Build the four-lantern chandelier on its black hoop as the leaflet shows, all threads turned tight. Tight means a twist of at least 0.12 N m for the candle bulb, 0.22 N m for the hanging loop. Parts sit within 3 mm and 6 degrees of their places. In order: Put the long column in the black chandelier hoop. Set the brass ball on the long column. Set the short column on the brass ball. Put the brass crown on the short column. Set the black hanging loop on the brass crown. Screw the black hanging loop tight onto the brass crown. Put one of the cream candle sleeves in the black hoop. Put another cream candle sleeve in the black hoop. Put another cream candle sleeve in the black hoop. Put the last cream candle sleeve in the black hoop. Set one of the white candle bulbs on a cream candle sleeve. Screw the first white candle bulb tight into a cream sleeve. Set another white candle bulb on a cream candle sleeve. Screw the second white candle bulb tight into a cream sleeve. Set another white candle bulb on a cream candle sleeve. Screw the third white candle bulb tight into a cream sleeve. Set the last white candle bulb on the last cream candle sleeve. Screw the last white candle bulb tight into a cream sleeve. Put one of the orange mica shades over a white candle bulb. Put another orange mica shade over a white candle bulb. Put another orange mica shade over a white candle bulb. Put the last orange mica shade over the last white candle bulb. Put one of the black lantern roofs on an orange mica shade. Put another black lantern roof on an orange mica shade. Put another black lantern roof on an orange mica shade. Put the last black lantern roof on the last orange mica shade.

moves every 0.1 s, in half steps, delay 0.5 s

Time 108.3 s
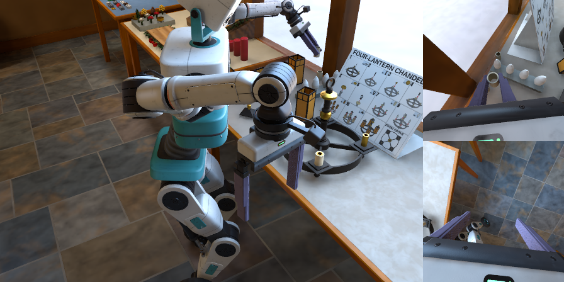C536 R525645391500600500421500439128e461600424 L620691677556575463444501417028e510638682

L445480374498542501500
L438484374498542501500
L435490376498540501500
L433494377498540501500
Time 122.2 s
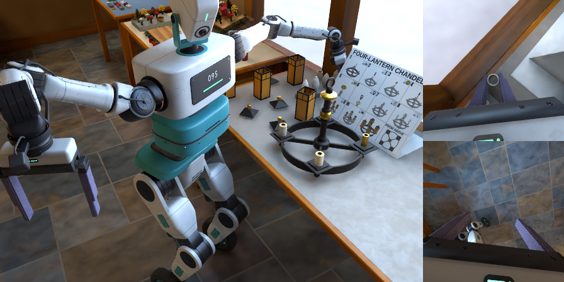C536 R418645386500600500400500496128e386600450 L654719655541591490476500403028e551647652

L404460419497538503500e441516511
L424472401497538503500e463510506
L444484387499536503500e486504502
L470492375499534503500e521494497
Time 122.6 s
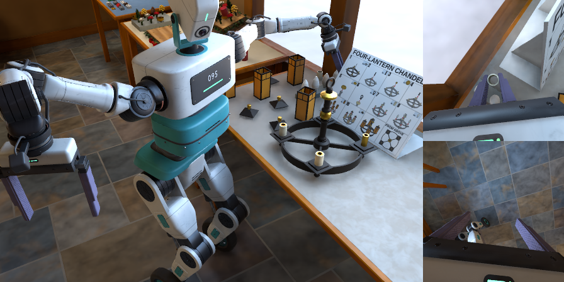C536 R418645386500600500400500496128e386600450 L637703650540590483459501409028e533650659

L492500367497532503500e545490493
L511506365497530503500e569484486
L523508367498528501500e580482479
L529510370499526498500
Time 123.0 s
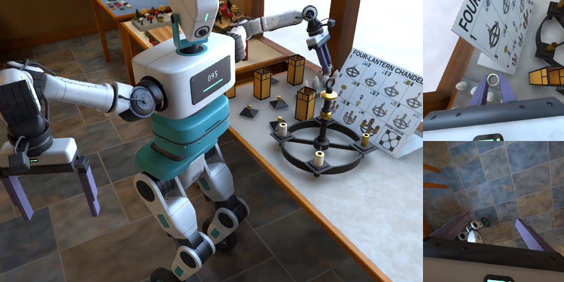C536 R418645386500600500400500496128e386600450 L619694632534590474436501423028e524652660

L537510373499524498500
L538512375498524501500
L540514374497526499500
L540514374499526498500
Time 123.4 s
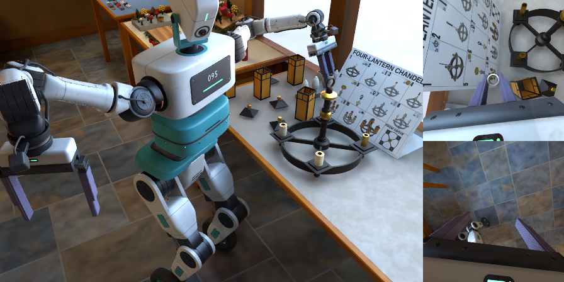C536 R418645386500600500400500496128e386600450 L618694604525591467420500439028e538649657

L538514380499524498500
L532512391499522498500
L527512409497520499500
L518508439497514499500
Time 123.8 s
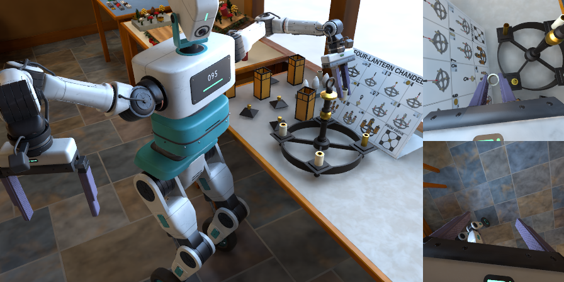C536 R418645386500600500400500496128e386600450 L626697576518591463410499456028e559642647

L510504465499508498500
L504500485499504498500
hold
hold
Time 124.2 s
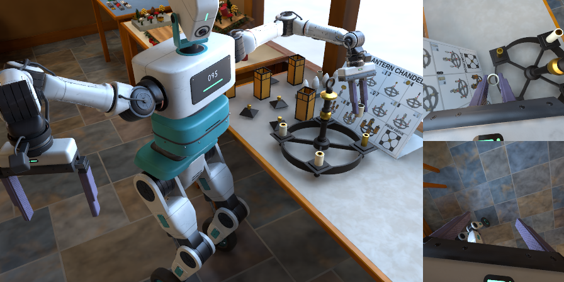C536 R418645386500600500400500496128e386600450 L633700551511591460404500473028e575638631

hold
hold
hold
hold
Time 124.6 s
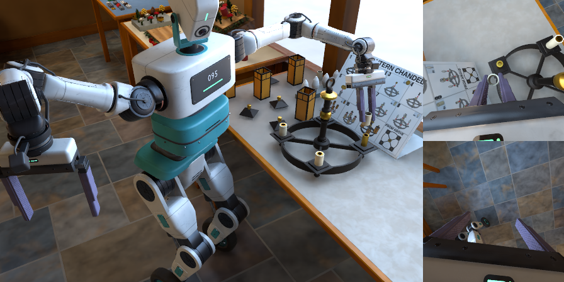C536 R418645386500600500400500496128e386600450 L635701544509591459402500478028e578638627

L499500503
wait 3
L496500482
L492500464
L487502447e517490470
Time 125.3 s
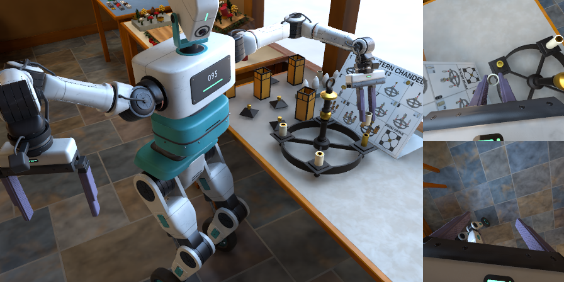C536 R418645386500600500400500496128e386600450 L635701545509591459402500478028e577638627

L485504439
L487508453
L493514475
L498512490
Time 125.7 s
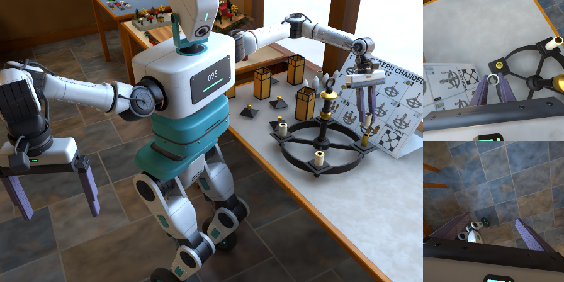C536 R418645386500600500400500496128e386600450 L634701541509591459402500478028e579638625

L499510498
L500510500
L500512500
L500508500
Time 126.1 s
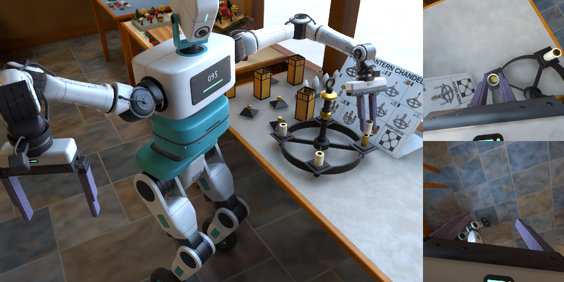C536 R418645386500600500400500496128e386600450 L632702531509591459402500478028e582637620

hold
hold
L500520500
L500540500
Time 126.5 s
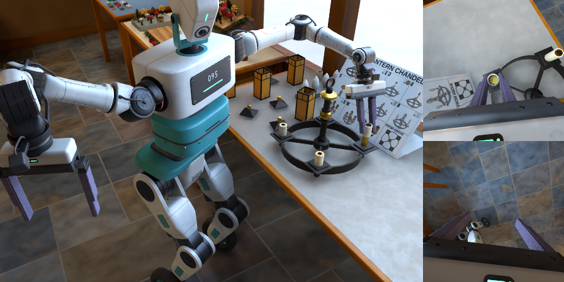C536 R418645386500600500400500496128e386600450 L632705531509591459402500478028e582637620

L500546500
L501540502500500500522
L501526502
L500512500
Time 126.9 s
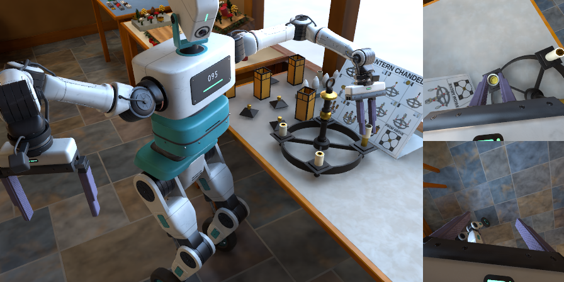C536 R418645386500600500400500496128e386600450 L632707531509591459402500478028e582638619

hold
hold
hold
hold
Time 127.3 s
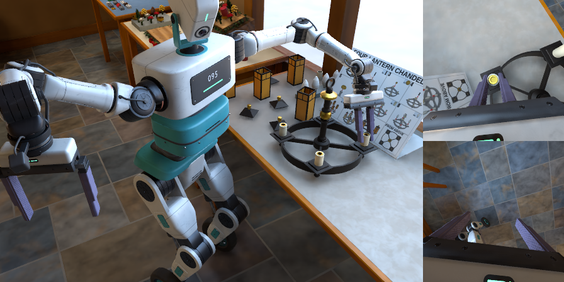C536 R418645386500600500400500496128e386600450 L632715531509591459402500478028e583640619

hold
L500482504
L499464512500498500500
L498460525503492501500
L501464541504484500500
L504466562505482502500
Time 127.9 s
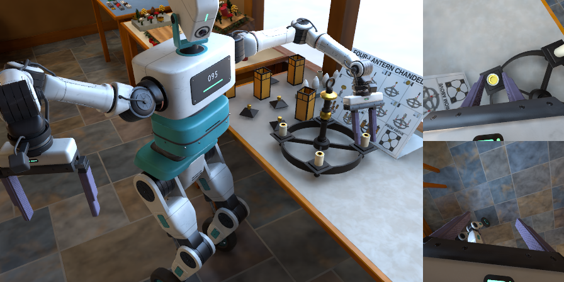C536 R418645386500600500400500496128e386600450 L632716531509591459402500478050e583640619

L503464584506482504500
L501464605508480503500
L499464619509478505500
L495464623509478505500
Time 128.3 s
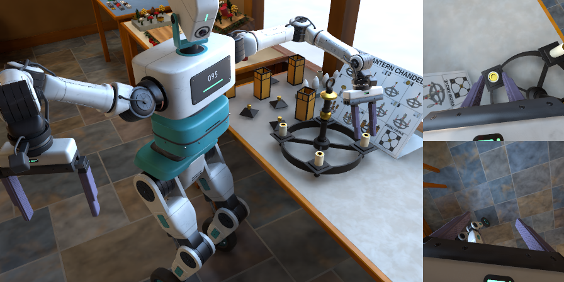C536 R418645386500600500400500496128e386600450 L632709535511591460403500474050e580638623

L489468626509478505503
L485470627509478505500
L481472627509476505500
L474474626510472507500e444524536
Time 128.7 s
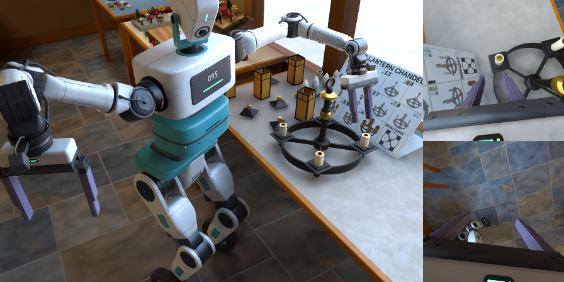C536 R418645386500600500400500496128e386600450 L632701555515593467408500460050e571639636

L469476626508470507500e447530533
L464482624505468506500
L460486624505464506500
L458492625507460506500
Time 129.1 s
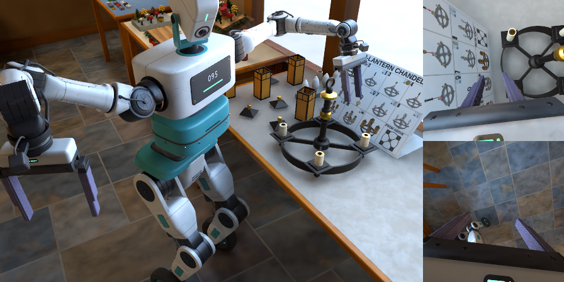C536 R418645386500600500400500496128e386600450 L630694582517595474417500445051e559642647

L460498626505458506500e441524520
L468510627502458505500e444518517
L476520627502458505500e444498517
L485532627504456505500e457492513
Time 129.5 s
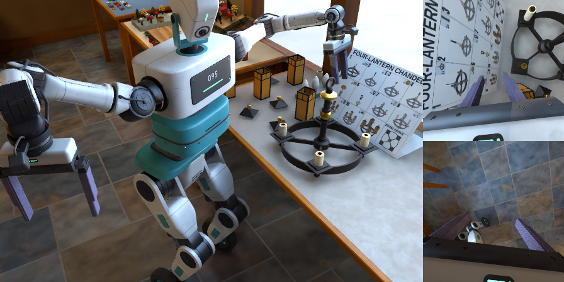C536 R418645386500600500400500496128e386600450 L622689610518597483432500427053e545649655

L496540622503458503500e475498507
L510548619503460501500e490500502
L522554615502462499500e510502498
L531560611501464497500e522500495
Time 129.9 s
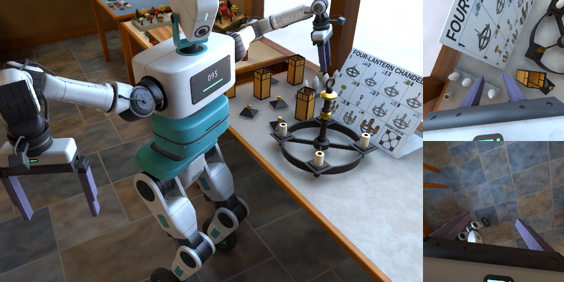C536 R418645386500600500400500496128e386600450 L615690637519598490458499409053e533651659

L539564605501468497500e539498489
L543564595503472497500e557498485
L544558581503476497500
L535542559504482498500
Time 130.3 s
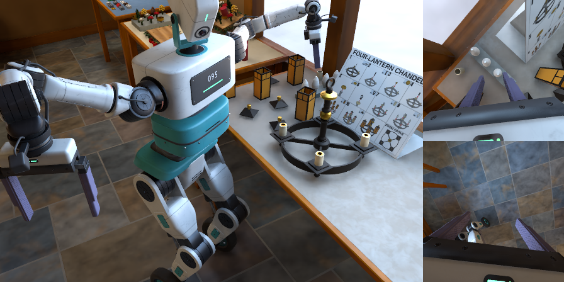C536 R418645386500600500400500496128e386600450 L615699664518598497488499401053e530651659

L525524537504490498500
L519514522503494497500
L511510515
L506506508
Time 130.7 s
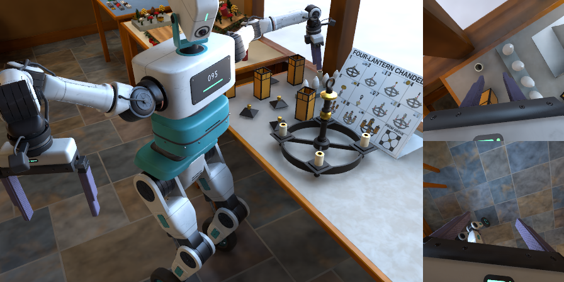C536 R418645386500600500400500496128e386600450 L622713686519598501512498401053e542650656

L503502503502500499500
hold
hold
L502514499
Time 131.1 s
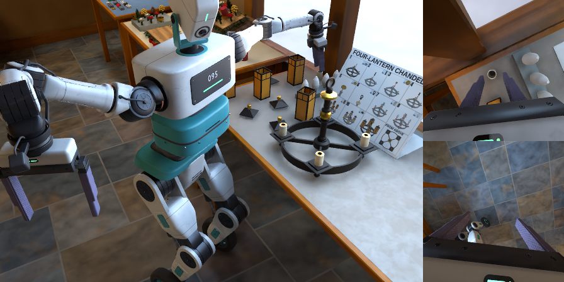C536 R418645386500600500400500496128e386600450 L627718693520598503520499402053e549649653

L504528498
L506538499
L504540500
L504534500
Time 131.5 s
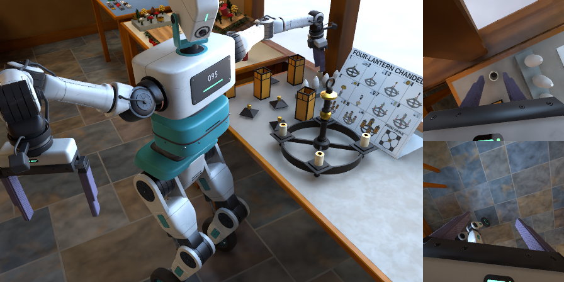C536 R418645386500600500400500496128e386600450 L627719694520598504520500402053e549649652

L503526501500500500460
L501514502500500500460
L501506502500500500460
hold
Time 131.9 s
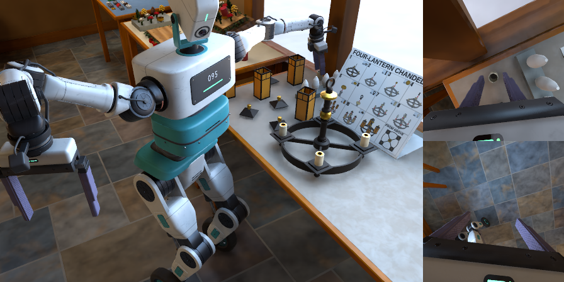C536 R418645386500600500400500496128e386600450 L628725694520598504520500402053e552650651

L502500499500500500460
L500500500500500500472
hold
hold
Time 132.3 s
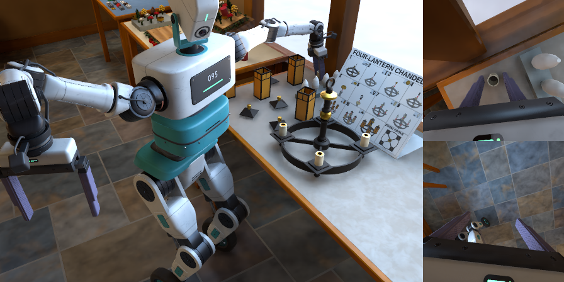C536 R418645386500600500400500496128e386600450 L629730694520598504520500402053e554650650

hold
L498478496500504500500
L496456491500508500500e474500516
L488440479500514500500e458506524
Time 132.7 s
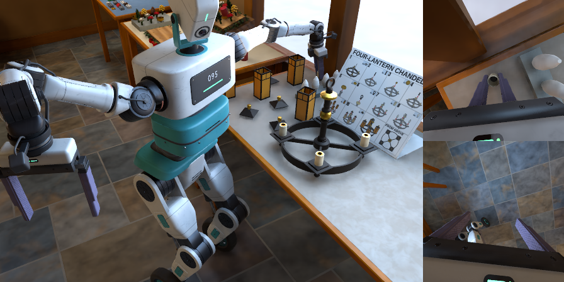C536 R418645386500600500400500496128e386600450 L629730694520598504520500402028e554650650

L482434466500520500500e448506526
L475428454500524500500
L469420433498530501500
L464416411499536503500
L465422395499538503500e459506512
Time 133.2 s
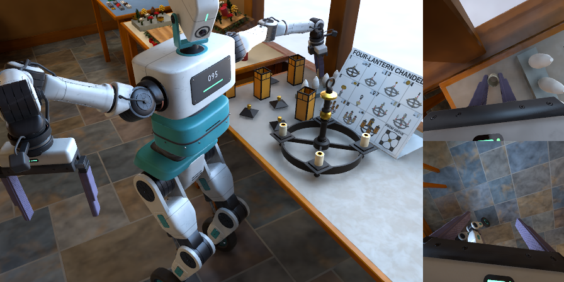C536 R418645386500600500400500496128e386600450 L628724693521598503515500401028e549650653

L471434383498538501500e475508507
L478448374496536502500e490504502
L484462369497536503500e504502498
L493478365497536503500
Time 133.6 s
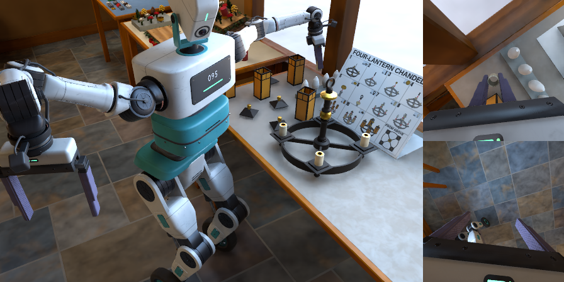C536 R418645386500600500400500496128e386600450 L623707681522598500495501400028e536650658

L500490359499536503500
L502502359498538501500
L498514360496538502500e538496487
L494524362496538502500e542496485
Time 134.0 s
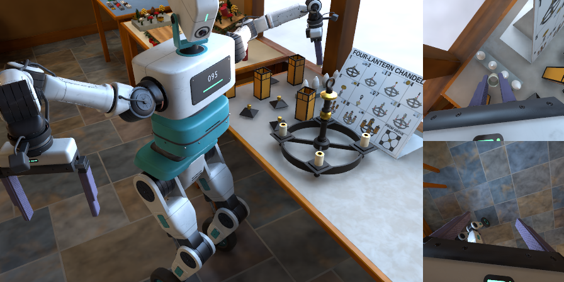C536 R418645386500600500400500496128e386600450 L617693656521598495469501405028e532651659

L491530368498538501500e540486486
L482534383498536501500e535488486
L478532403498532501500e529494487
L481524434498524501500e520494491
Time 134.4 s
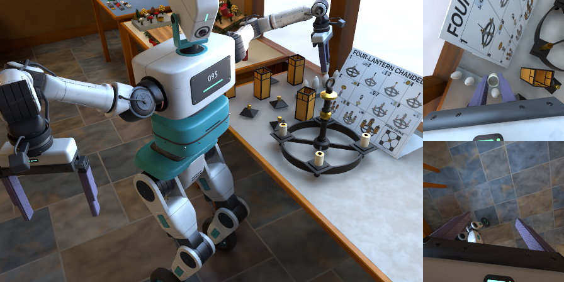C536 R418645386500600500400500496128e386600450 L617692626518598490444502417028e539650657

L488516464498514501500
L493508485
L498502495498502501500
hold
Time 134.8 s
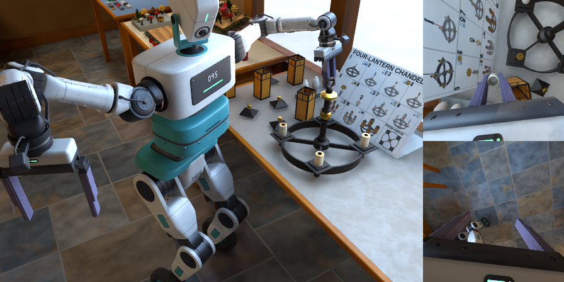C536 R418645386500600500400500496128e386600450 L614698600514598485424501435028e547647654

hold
L495500485
L491500465
L484500446
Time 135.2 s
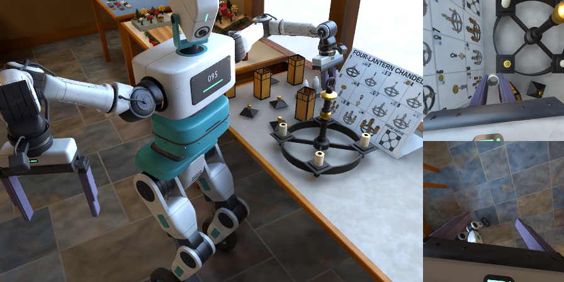C536 R418645386500600500400500496128e386600450 L612701592512598484418500442028e548646653

L481502438
L486508454
L491514476
L496514491
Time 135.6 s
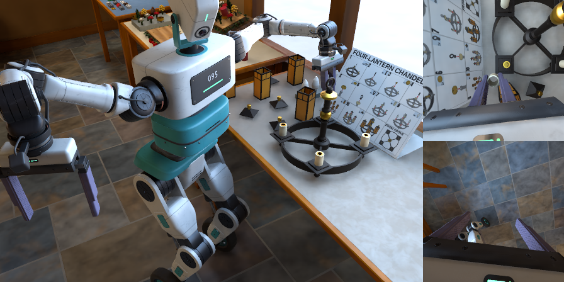C536 R418645386500600500400500496128e386600450 L611701590512598483418500442028e550646652

L498510496
L500510500
L500510500499500498500
L501506502
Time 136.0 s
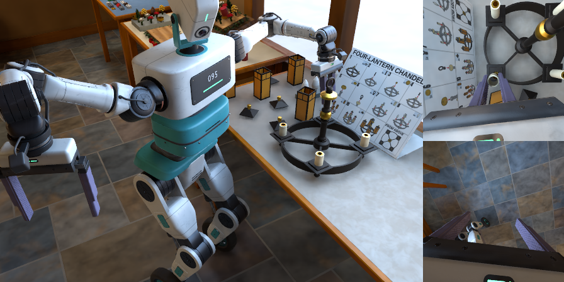C536 R418646386500600500400500496128e386600450 L608702579512598484418500442028e555644650

hold
L500500500
hold
L500504500
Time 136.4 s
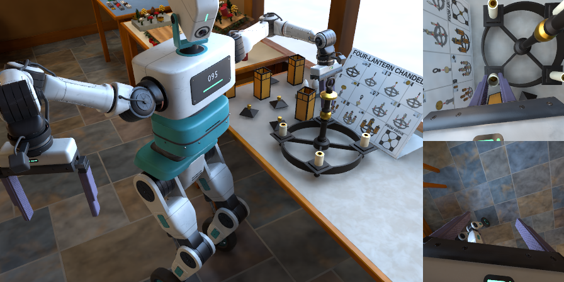C536 R418645386500600500400500496128e386600450 L607705579512598483418500442028e554644650

L500522500
L500538500
L500544500
L502540499500500500522
L500526500
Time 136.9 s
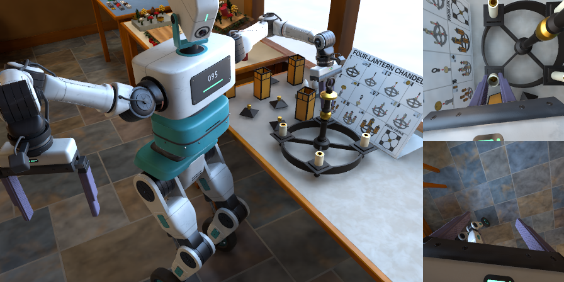C536 R418645386500600500400500496128e386600450 L608705579512598483418500442028e554644650

L500510500
hold
hold
hold
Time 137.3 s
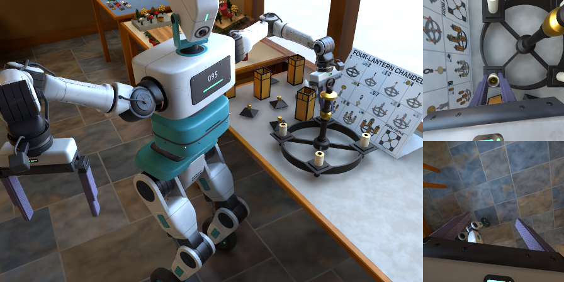C536 R418645386500600500400500496128e386600450 L607713579512598483418500442028e554644650

hold
L499480503
L497458508500498500500
L499442516500490500500e487508506
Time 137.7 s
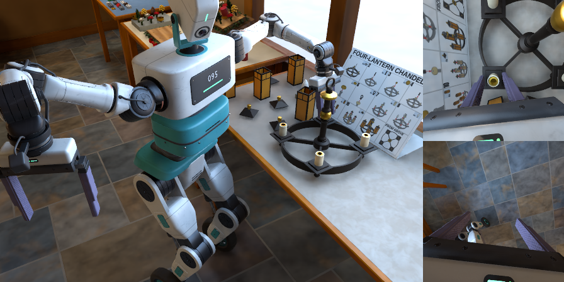C536 R418645386500600500400500496128e386600450 L608716579512598483418500442050e554644650

L505434531500478500500e485514507
L517432561501466502500
L523436590502458504500
L528448610502454504500
L529462621503454503500
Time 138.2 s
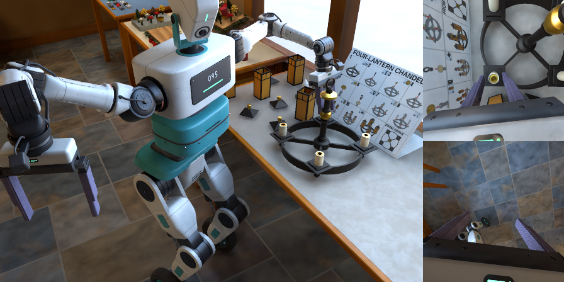C536 R418645386500600500400500496128e386600450 L607708581513598483420500440050e552644651

L525478627503456503500e470516511
L522490631503458501500
L523502632503460501500
L525512632503460501500
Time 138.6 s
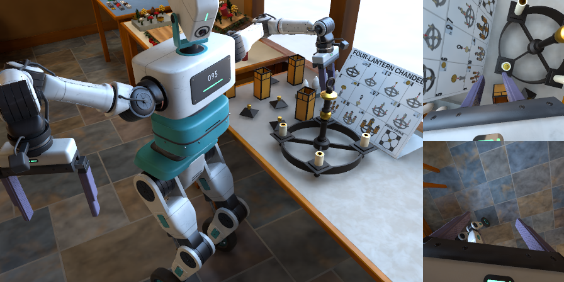C536 R418645386500600500400500496128e386600450 L612694598516598488441499419050e546647654

L536522627502462499500e495502502
L547530622503462497500e510500498
L562536612503462497500e526494490
L570540605503464497500
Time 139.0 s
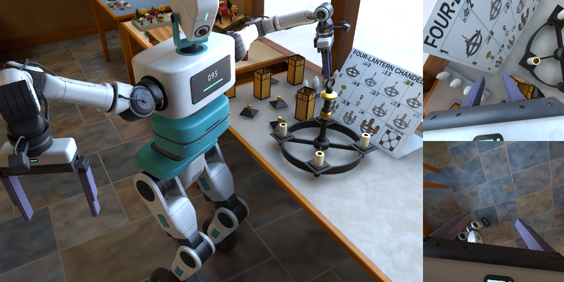C536 R418645386500600500400500496128e386600450 L617691626517598494470499405050e540650657

L569538585503468497500
L560532565505474496500
L543520542505482496500
L526510523505490496500
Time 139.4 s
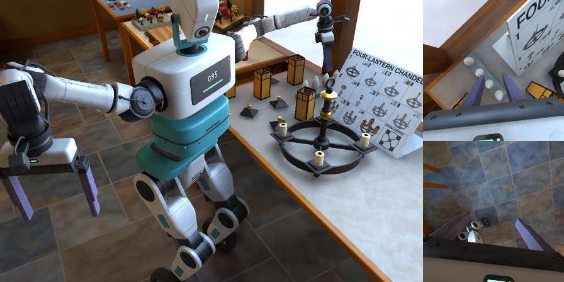C536 R418645386500600500400500496128e386600450 L626697652518598498498499400050e541649656

L513504509503496497500
L506502504
hold
hold
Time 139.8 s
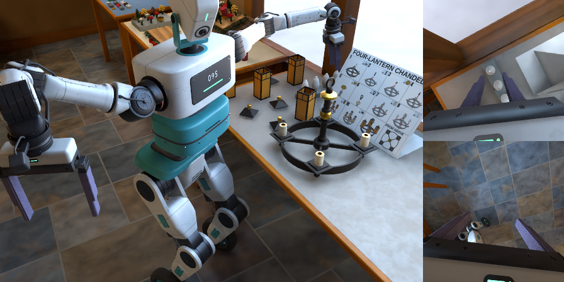C536 R418645386500600500400500496128e386600450 L638704667519598503518499402050e552645651

hold
hold
L502526499
L504550498
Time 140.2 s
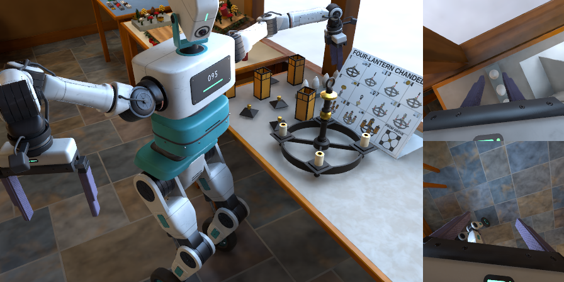C536 R418645386500600500400500496128e386600450 L640704668520598504520500402050e553645651

L504560500
L503560501
L503554501
L503542501500500500460
L502524499500500500460
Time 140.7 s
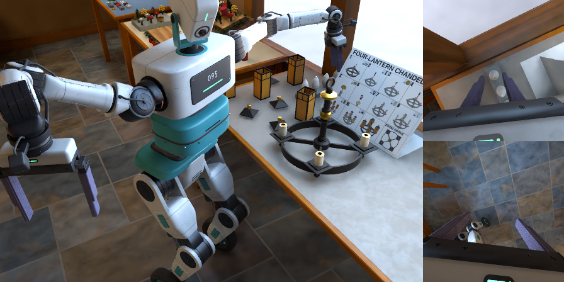C536 R418645386500600500400500496128e386600450 L641710668520598504520500402050e553645651

L500508500500500500460
L500500500
L500500500500500500460
L500500500500500500490
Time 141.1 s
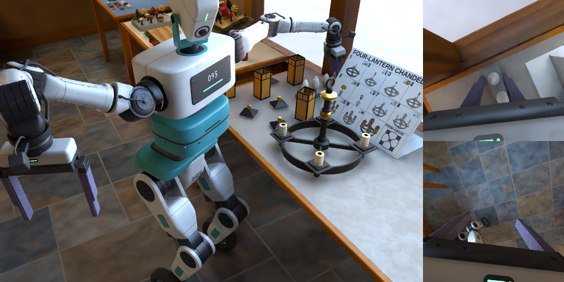C536 R418645386500600500400500496128e386600450 L641721668520598504520500402050e555644650

L500500500500500500490
L500500500500500500490
hold
hold
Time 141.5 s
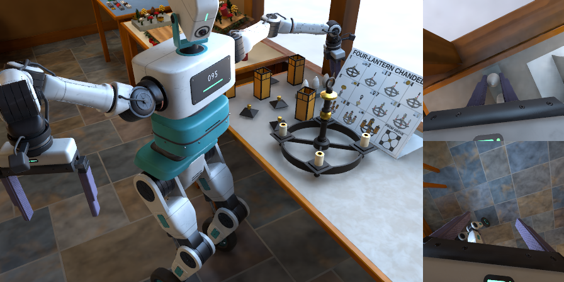C536 R418645386500600500400500496128e386600450 L641723668520598504520500402033e555644649

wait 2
L500484500e492508501
L500468500
L500458500500502500500
L497452497500506500500
L493434490500512500500
L486418480500518500500
L479418468500522500500
L469424457501526502500
